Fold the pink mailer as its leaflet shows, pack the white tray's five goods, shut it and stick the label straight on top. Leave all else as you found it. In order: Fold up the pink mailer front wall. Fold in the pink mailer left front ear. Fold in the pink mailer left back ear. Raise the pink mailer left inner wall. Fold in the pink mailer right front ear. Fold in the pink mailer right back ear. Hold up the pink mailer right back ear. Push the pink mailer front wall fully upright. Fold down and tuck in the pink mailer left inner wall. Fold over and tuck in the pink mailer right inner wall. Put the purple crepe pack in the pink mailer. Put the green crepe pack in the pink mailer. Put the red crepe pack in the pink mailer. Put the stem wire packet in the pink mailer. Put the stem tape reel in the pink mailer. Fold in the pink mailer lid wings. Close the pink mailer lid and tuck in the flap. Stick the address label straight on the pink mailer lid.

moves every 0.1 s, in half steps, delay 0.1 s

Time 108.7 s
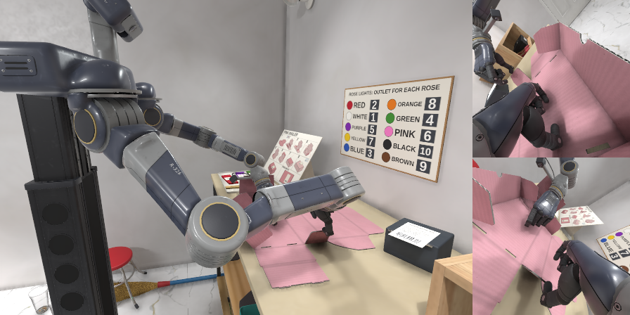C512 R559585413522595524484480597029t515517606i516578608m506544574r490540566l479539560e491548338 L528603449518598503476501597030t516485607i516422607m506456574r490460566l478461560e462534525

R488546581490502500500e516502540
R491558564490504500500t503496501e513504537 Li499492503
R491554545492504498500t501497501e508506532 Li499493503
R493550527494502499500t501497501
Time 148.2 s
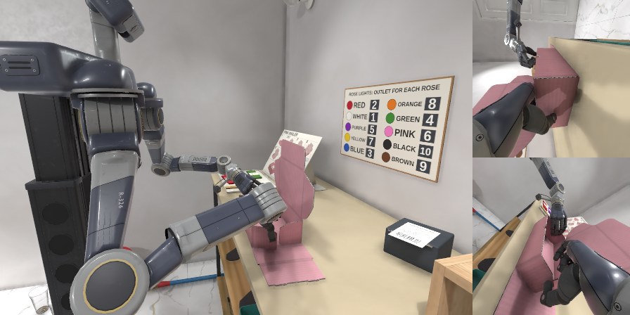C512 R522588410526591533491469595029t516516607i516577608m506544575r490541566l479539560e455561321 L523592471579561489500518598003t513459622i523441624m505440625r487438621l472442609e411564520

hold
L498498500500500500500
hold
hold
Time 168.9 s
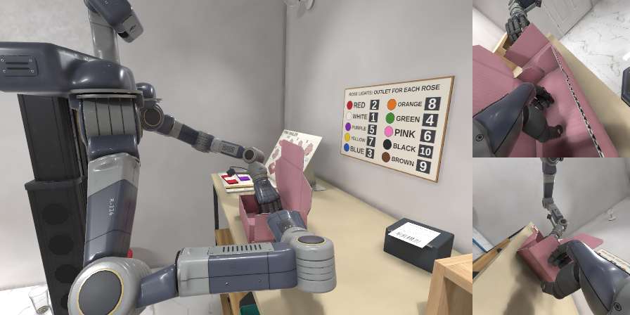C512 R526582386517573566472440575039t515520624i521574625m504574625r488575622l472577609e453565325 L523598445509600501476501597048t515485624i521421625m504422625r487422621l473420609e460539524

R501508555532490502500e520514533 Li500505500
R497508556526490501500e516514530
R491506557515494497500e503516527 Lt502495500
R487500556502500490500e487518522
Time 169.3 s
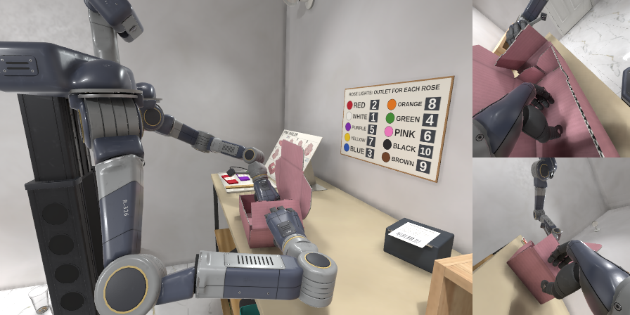C512 R525583396511559580468426559039t515520624i521574625m504574625r488575622l472577609e458568331 L523598445509600501476501597048t515485624i521422625m504422625r487422621l473420609e460539524

R489494555489506484500e477514514 Li500505500
R495490548482510478500
R496496540478512475500i501501501
R500500531479514473500 Li500506500
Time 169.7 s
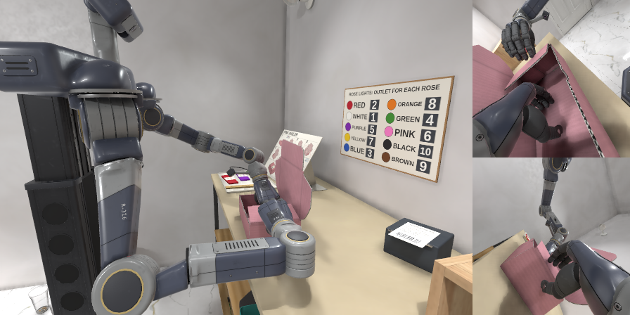C512 R524582408522562575461435565039t515520624i521574625m504574625r488575622l472577609e454571335 L523598445509600502476501597048t515485624i521422625m504422625r487422621l473420609e460538524

R501502525478514475500
R502506519478514475500
R504508513480516476500i500498500 Lt503494499
R506510509480518478500e469510514
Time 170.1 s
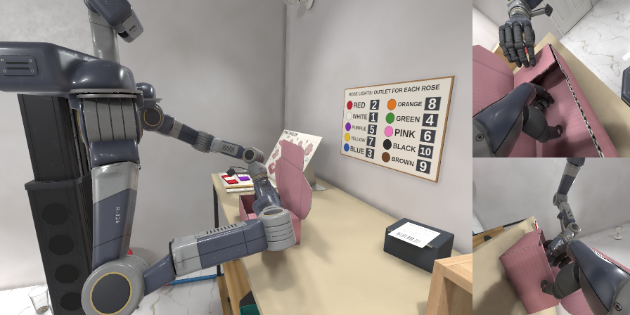C512 R524583413542567562458454578040t515520624i521575626m504574625r488575622l472577609e448574338 L523598445509600502476501597048t515485624i521422625m504422625r487422621l473420609e460538524

R511510506480518480500
R518512504480518478500 Lt503494500
R521520496482518476500i500497499 Li500507500
R520524490484518476500
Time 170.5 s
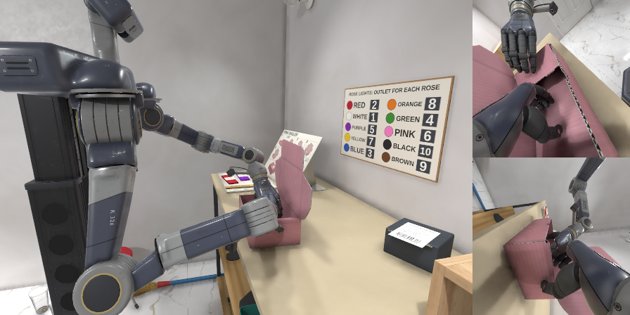C512 R528585413561566545464473589040t515519624i521575626m504574625r488575622l472577609e441576342 L523598445509600501476501597047t515484624i521421625m504422625r487422621l473420609e460539524

R517522487487516481500 Li500508500
R515518489490512488500i500496500
R510514490493508495500i500493500
Ri500491500
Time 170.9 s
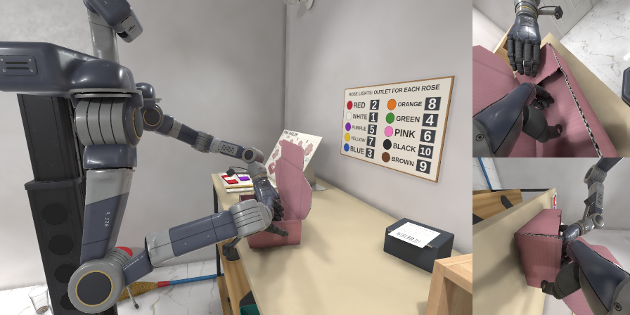C512 R530588411572560534470483594042t515519624i521580626m504574625r488575622l472577609e434579349 L523598445509600501476501597046t515483624i521421625m504422625r487422621l473420609e460539524

Ri500489499 Lt503496500i500509500
Ri500488499 Li500510500
Ri500487499
R507506497499500504500t500501500i500497499m500499500r500496500l500496500
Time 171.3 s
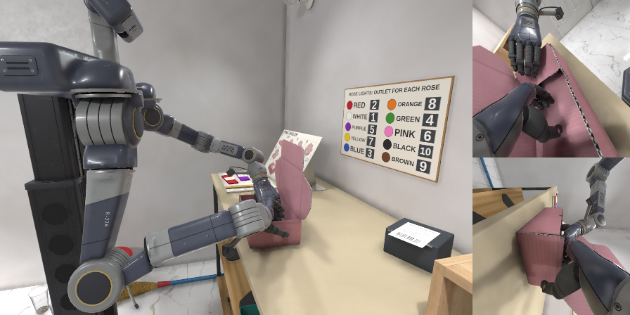C512 R530588411573560533470484594042t515519624i521579626m504574625r488575622l472577609e434579349 L523598445509600501476501597047t515484624i521421626m504422625r487422621l473420609e460539524

R508508502498498508500t501509499i500494499m500498500 Li501510499
R507510505495500515500t502524494i499487497m500494498
R503508507491504523500t503536487i499479496m500490497
R499506506486508528500t503533485i499479495m500491497 Lt503495500
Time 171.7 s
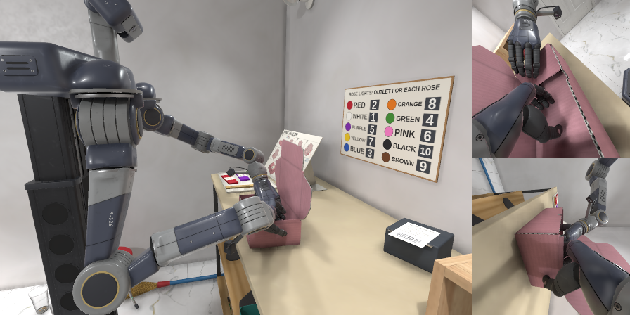C512 R531589412568567531472484595022t516534622i521573624m504569624r488571622l472573609e437578347 L523598445509600501475501597047t515485624i521422626m504422625r487422621l473420609e460539524

R492502509486508530500t503522490i500484496m500493498r500499500
R490502510486508530500t504515495i500487498m500494500r500494500l500494500
R488506510486506530500t504507498i500492499m500497501
R486510509484506529500t504500501i500498500m500500502 Lt502493500i499509499
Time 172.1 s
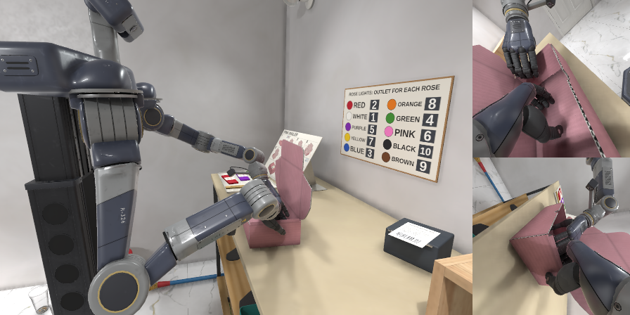C512 R531590411556580521481489597014t513538621i520568624m504565623r488569622l472571609e448575340 L523598445509600501475501597048t516486624i522423625m504422625r487422621l473420609e460539523

R484516509484506531500t505497501i501501500m500502501
R482520507482506531500t505497501i501502500 Li499509499
R487518505482504529500t503497501i501502501m500501500 Lt502493500
R489516504482504527500t501498501
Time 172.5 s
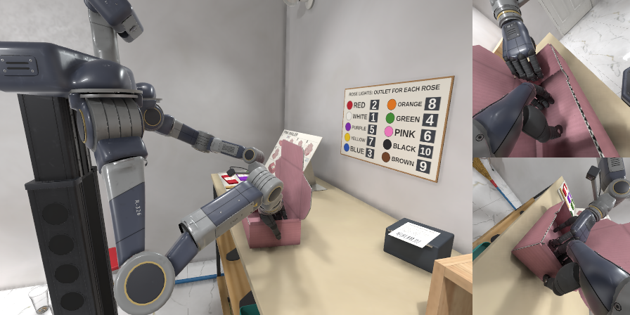C512 R528592412539592508487497599023t516531623i521570625m504568625r488565622l472567609e459571337 L523598445509600501475501597047t515485625i521422625m504422625r487422621l473420609e460539523

R491514502485504524500t500498500i500501500
R492512500488504518500
Rt500499500
Rt499499500
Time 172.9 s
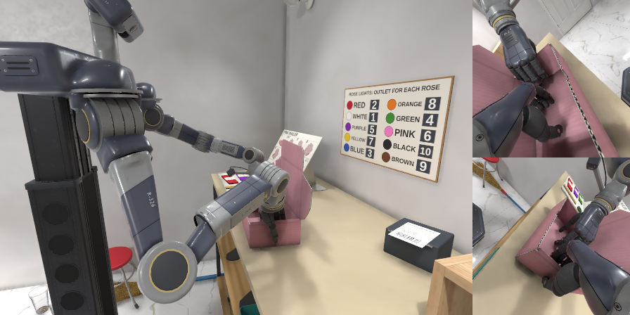C512 R525595412523597497490506599028t516528624i521572625m503569625r488566622l472567609e468567337 L523598445509600502476501597047t515484625i521422625m504422625r487422621l473420609e460538523

Rm501499500
Rt499496500i500498500m501501500r500505500l500506500
Rt499503500i500496500m501500500r499500500l500494500
R498506498i500501500m500499500r500499500l501494500
Ri500501500m500499500r500499500
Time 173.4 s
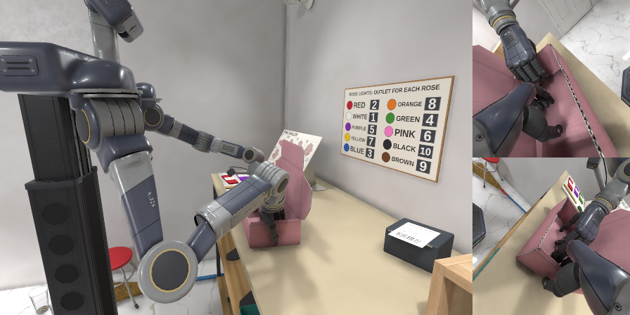C512 R525595412523597496490506599029t515527624i521572625m504571625r487568622l472566610e469567337 L523598445509600502476501597047t515484625i521422625m504422625r487422621l473420609e460538523

R498504498t500503501l501494500 Lt503493499
Rt501503499i500497499m500498499r500499500l500505500 Li500510499
Rt502519493i500487497m500493498r500496499
Rt504534484i500479494m500489496r501494498
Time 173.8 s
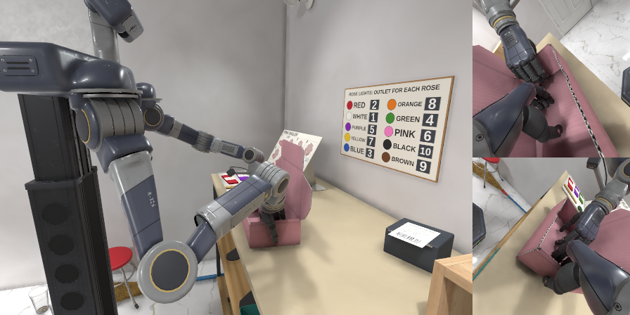C512 R525595412523597496490506599027t515530624i521573625m504571625r487568622l473562610e469567337 L523598445509600501476501597047t515484624i521422625m504422625r487422621l473420609e460538523

Rt505538480i499477493m500487495r501493498
Rt505535482i499480494m501489496r501493498 Li500511500
R497498505t505533483i499480493m501489496l500497499
Rr500494498
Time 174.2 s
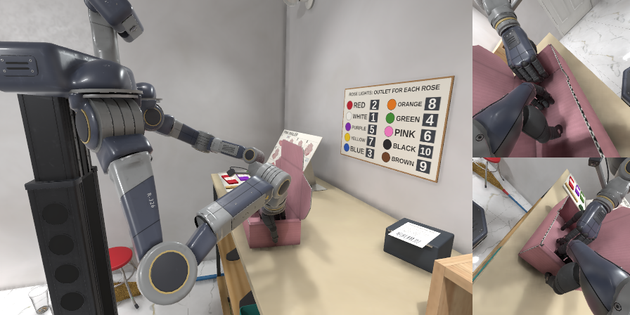C512 R526596411522597495491507599013t515538621i521566624m504566624r488565621l473567609e468567337 L523598445509600501476501597045t516483624i521424625m504422625r487422621l473420609e460539523

R497496505r500494498 Lt502495500i500508499
Rm500490497l500499500
R497498505r500494498 Lt501496500i500507499
R497498505 Lt501497500
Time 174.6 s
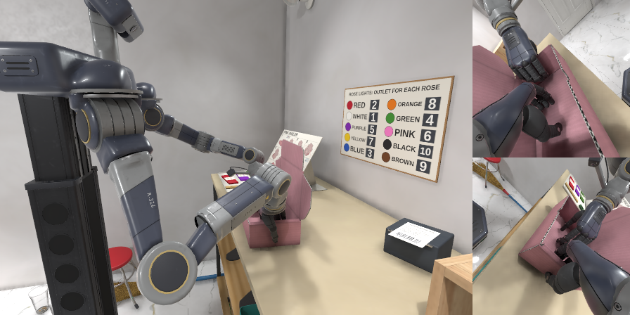C512 R526596411522597495490507599012t515538622i521565624m504565624r488564621l473564609e468567337 L523598445509600501476501597043t516481624i521423625m504422625r487422621l473420609e460539524

R497498505 Lt501498500
R497498505 Lt501499501
R497498504 Li500507500
Lt501500501
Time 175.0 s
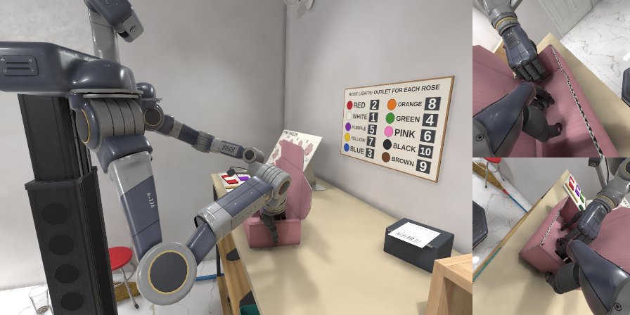C512 R526596410522597495490507599011t515539621i521565624m504565625r487564621l473564609e468567337 L523598445509600501475501597043t516481624i521423625m504422625r487422621l473420609e460539524

Rt506529485m500490496r501493498l500501500 Lt500501500
Lt500502500
hold
Lt500503500i501506499
R497496504504498501500l500499500
R498496502514496503500 Lt500504501
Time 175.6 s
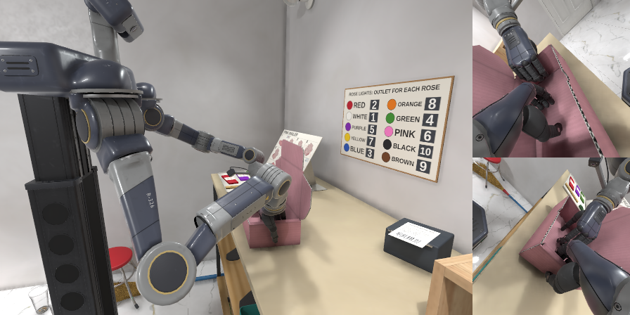C512 R526596410522597496490507599010t515540621i521565624m504565625r488563621l473565609e468567337 L523598445509600501475501597043t516481624i521424625m504422625r487422621l473420609e460539524

R498496502524496503500t506530484i499480493m501487495 Lt499504501i500505500
R498496500530494504500 Lt499505501
R498496500532494504500
R498496500532494504500 Lt499506501
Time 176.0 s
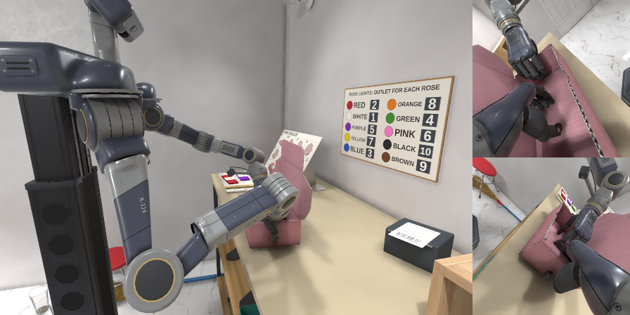C512 R526596410520597510486492599008t515540621i520564625m504564625r488564621l473564609e463569337 L523598445508600502475500597043t516482624i521424625m504422625r487422621l473420609e460538523

R498494500530494502500t506529485i500480492r501492497l500498500
R498494502528494502500 Lt498507501i500504501
R498494502518498502500
R499494504500502500500 Li500502501
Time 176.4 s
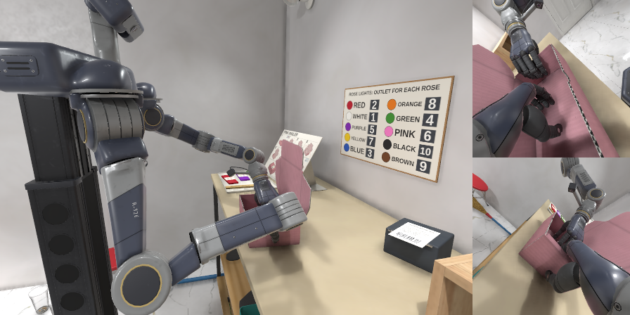C512 R525596410516593533482470594007t515541621i520564625m504563625r488564621l472565609e458572339 L523598445508600502475500597044t515483625i521425625m504422625r487422621l473420609e460538523

R499494506486504497500e510492490 Lt499507500
R498496508478506496500 Li501501500
R498498508476508497500t505528486r500492497l500496499 Li501500500
R499498506478508498500 Li501499500
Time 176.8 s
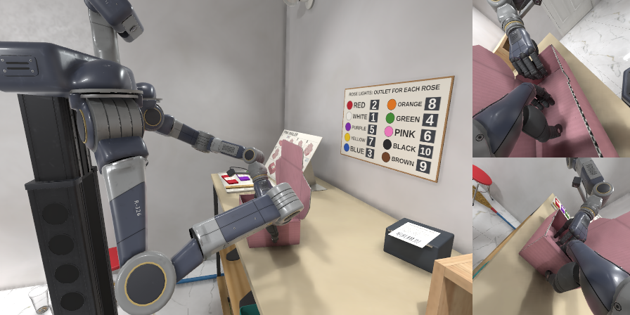C512 R525596410518596523484480597007t515541621i520563625m504563625r488563621l473564609e460571337 L523598445509600501475501597044t515483624i521426625m504422625r487422621l473420609e460539524

R499500506482504496500 Li501499501
R499500504490502498500 Lt499508501i501498501
R500500502498502500500
Lt498508501i500498501
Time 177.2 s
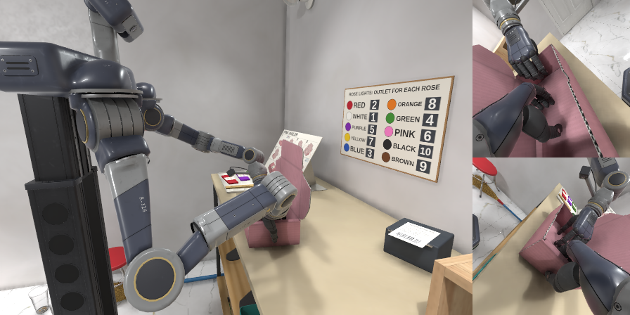C512 R525596410520597509486493599006t515541622i520562624m504562624r488561621l472562608e464569337 L523598445509600501475501597044t515483624i521425625m504422625r487422621l473420609e460539523

Lt498509501i500497501
hold
R500500502504500501500 Li501496501
R500500500512498500500 Lt498510500
R500498500522496502500
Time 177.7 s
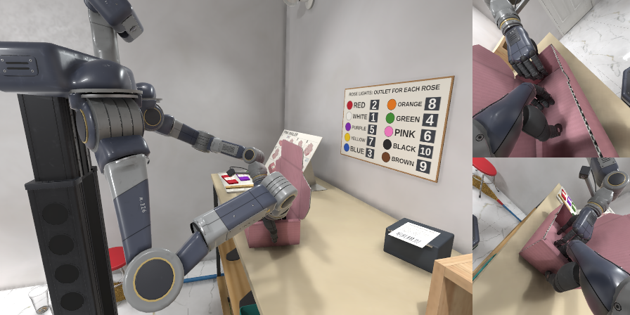C512 R525596410520597510487493599006t515541622i520562624m504562624r488561621l472562608e463569337 L523598445508600502475501597044t515482625i521424625m504422625r487422621l473420609e460538523

R500498498526496503500 Lt498511500i501495501
R500496498528496504500
R500496498526496503500
R500496500516498501500 Lt500507500i500494500
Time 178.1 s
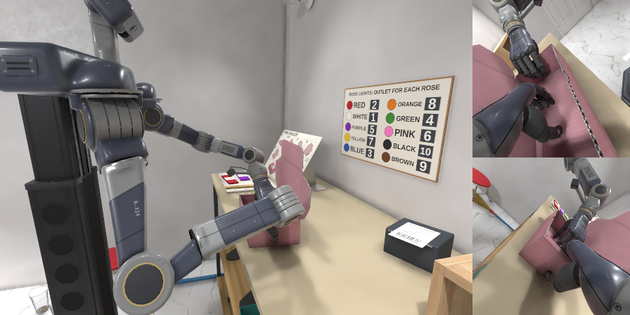C512 R525596410517595525484477596006t515541622i520562624m504562624r488562621l472563609e459571338 L523598445509600501475501597047t514485625i521424625m504422625r487422621l473420609e460539524

R499494504498502498500
R499496506484506497500e508492489
R498496508478506496500 Li500494501
R498498508476506495500t504527486i500483493r501493497l501496499 Lt500507500
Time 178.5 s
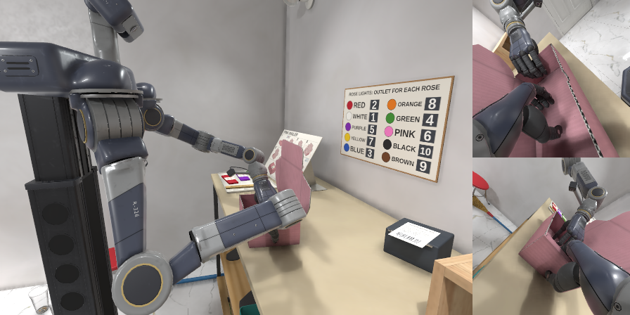C512 R525596410517595527483476596005t515541622i520561624m504561624r488562621l472564609e459571338 L523599445508600502475500597047t514485624i521423625m504422625r487422621l473420609e460538524

R499500506478506498500
R499500506484506499500 Lt501506501
R499500504492504498500 Lt501506501i501493502
Ri499486494r500495498
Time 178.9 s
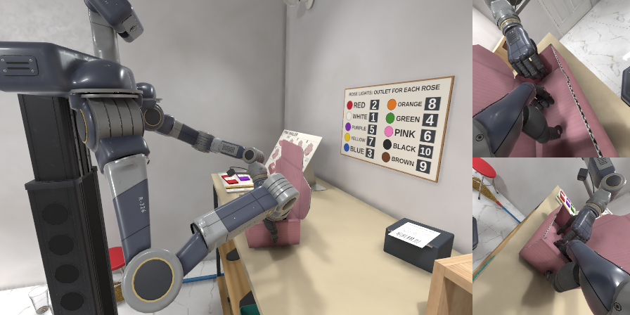C512 R525596410520597512486490599004t515541622i521560624m504560624r488560620l473561608e463569336 L523599445509600502476501597047t514485624i521423625m504422625r487422621l473420609e460539524

Rt504530485i499484493m500490496
hold
Rt502519492i500490496m500494497r500497499l500499500 Lt501505500i500492501
Rt501503499i500498500m501499500r500499500l501500500
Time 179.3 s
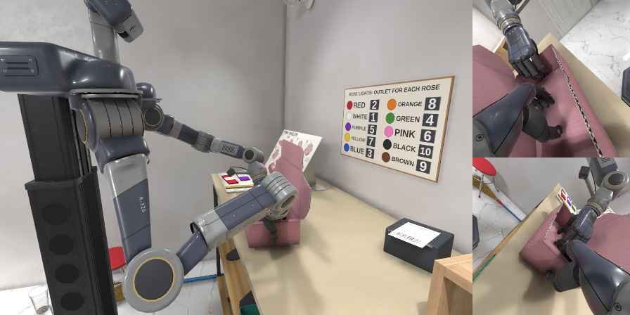C512 R525596410520597510487492599003t515541622i521559624m504560624r488560620l473561608e463569336 L523598445509600501476501597047t514485625i521423625m504422625r487422621l473420609e460539524

Rt500499500i500501500m501501500r500501500l500501500
Ri500501500 Lt502505501
Rt500501499m500500499
hold
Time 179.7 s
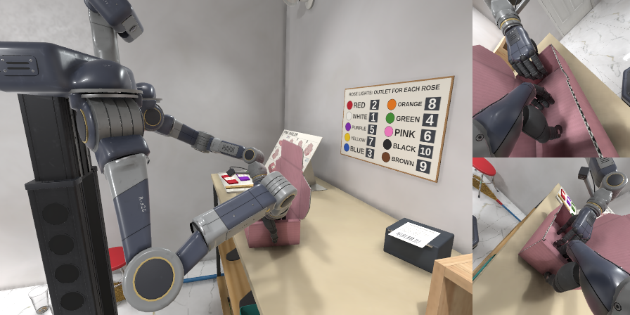C512 R525595411520597510487492599009t515538623i521562624m504561625r487561621l473561608e463569336 L523598445509600501476501597047t514485624i521423626m504422625r487422621l473420609e460539524

R502502500501500496500
R504498499503498486500t500503499i500498499
R506492499507498477500
R511490498510498471500t500504498r501500499 Li500492500
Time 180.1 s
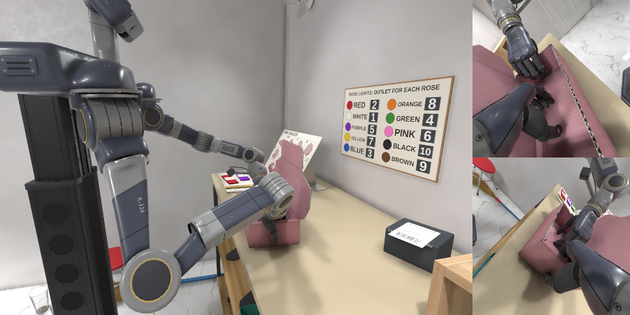C512 R526595411525596511486492599010t515537622i521562624m504562624r487562621l473562608e462570337 L523598445509600501476501597046t514484625i521423626m504422625r487422621l473420609e460539524

R511490498511498467500 Lt503505500
R511490498511496465500t500504498i500497499m500498499
R511490498513494466500t499498502i500502501m500501501r499503501l500500501 Lt503506500
R509492498513494468500t500504500i500498500m500499500e448518526
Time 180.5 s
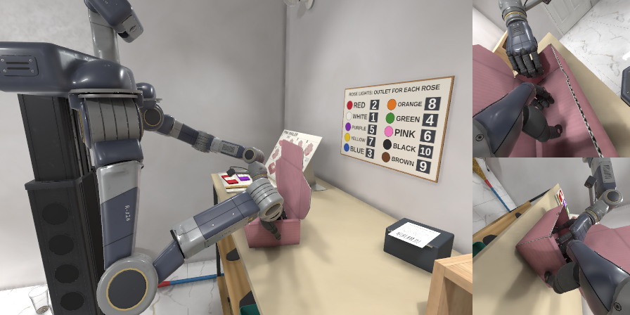C512 R528593411543588518482488598009t516538622i521563624m504562624r488562620l473562608e450575340 L523598445509600502476500597046t514484624i521422625m504422625r487422621l473420609e460538524

R509494498513494468500t501513496i499493498m500497499r500501501
R509496498513492468500 Li500493501
R508494500512492470500t499506498i500494499m500496499l500499500
R508494502511494474500t497501500i500497500m500498500
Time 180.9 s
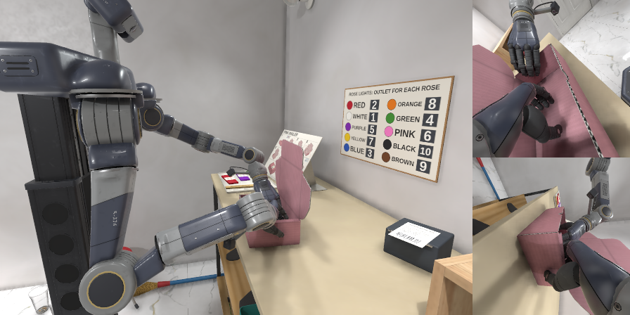C512 R530591410564571530473484595007t518540622i521563624m504563625r488564621l473562609e439579348 L523598445509600502476501597047t514484624i521422625m504422625r487422621l473420609e460539524

R506494501508496481500t496498501i500498500 Lt503506501i501494502
R504498501504498491500t496498501i500499500m500499500r499501500
Rt497498500
Rt498498500i500499500
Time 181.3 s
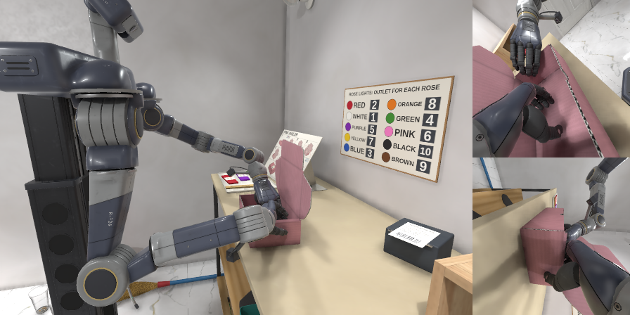C512 R532589411573558536467483593011t516537624i521564625m504562625r488564621l473561609e434580354 L523598446509600501476501597048t515485624i521422626m504422625r487422621l473420609e460539524

Rt499498500m499500500 Lt503504500
Rt501498501i500500499r500501501 Li501494500
hold
Rt501496501i500498500m501501500r500499500l500505500
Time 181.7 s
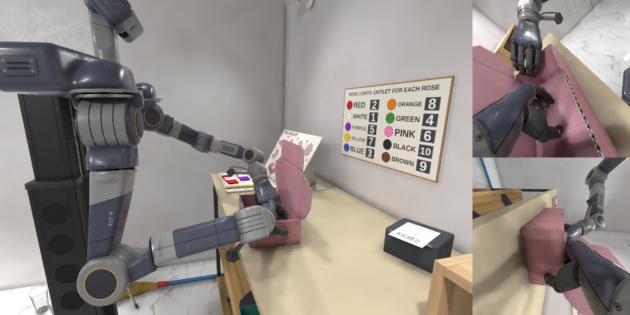C512 R532589411573558536467483593014t514535624i521565626m504563625r487565621l473561609e434580354 L523598446509600501476502597048t516485624i521422626m504422625r487422621l473420609e460539524

Rt500496500i500497500 Lt502503501
Rt500505500i500501500m500499500r500494500l500495500
Rt500506500m500499500l500495500
R502502500r500495500l500495500
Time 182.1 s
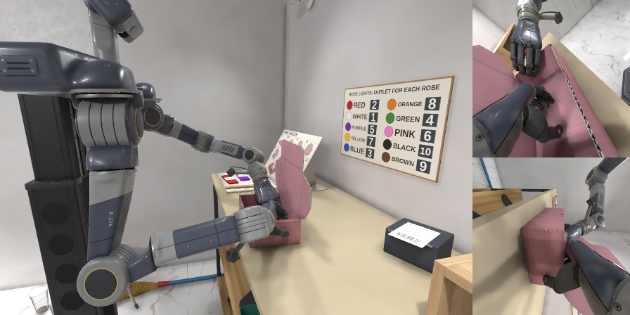C512 R532589411573558536467483593017t515532625i521566626m504564625r487563622l473564609e434580354 L523598446509600501475501597048t516485624i521421625m504422625r487422621l473420609e460539524

Rt500505500r500494500l500495500 Li501496501
Rt501513495i499492498m500496498r501498499l500502500 Lt501502500
Rt503528486i499484495m500491496r501500499
Rt506540475i499477491m500487494
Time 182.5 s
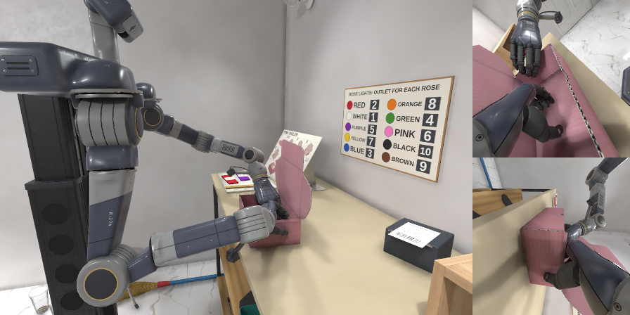C512 R532589411573559536467483593012t515538625i521567625m504563625r487559623l473557609e434580354 L523598446509600502475501597048t516485625i521421625m504422625r487422621l473420609e460539524

Rt506538477i500481493r501492497
Rt506536478
Rr501491497 Lt501501501i501496501
hold
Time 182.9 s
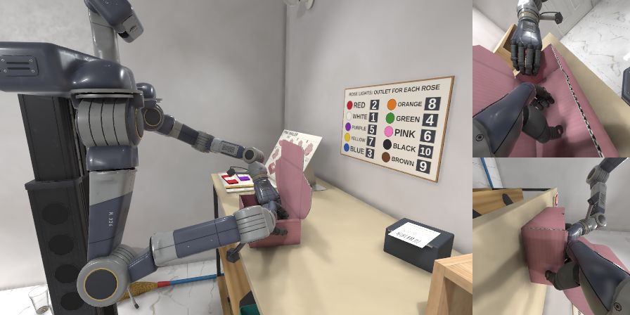C512 R532590411573559535468483593005t515541623i522562624m503561624r488561622l473561609e434580354 L523598446509600501475501597048t516485624i521422625m504422625r487422621l473420609e460539524

R499500504 Lt500500501
hold
hold
R499504504 Li500497500
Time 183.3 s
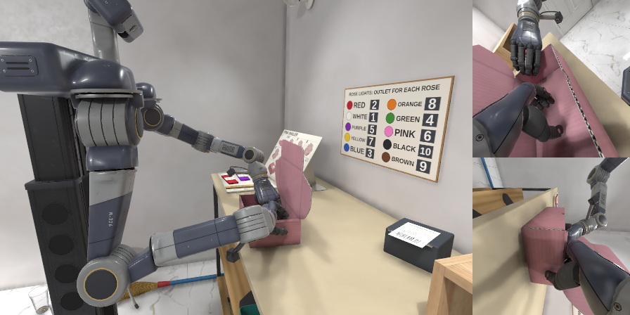C512 R532590411573559535468484593005t515541623i522561624m503561624r488560622l473561609e434580354 L523598446509600502475501597048t516485625i521422626m504422625r487422621l473420609e460538524

R499510504 Lt500500499
R499516504
R499524504 Lt500499500
R499530504 L497528505
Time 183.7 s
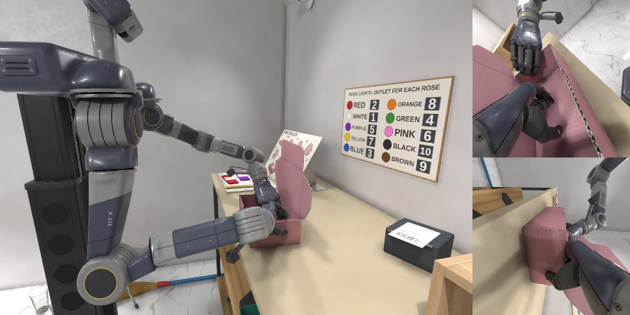C512 R532590411573558535469483593004t514541623i522561624m503560624r488560622l473561609e434580355 L523599446509600502475501597048t515485624i520421625m504422625r487422621l473420609e460538524

R499534504t507537477i498484493m501490496r500494498
R501538504 Lt501499500i502498501
R501544504 Li502499501
R501544504
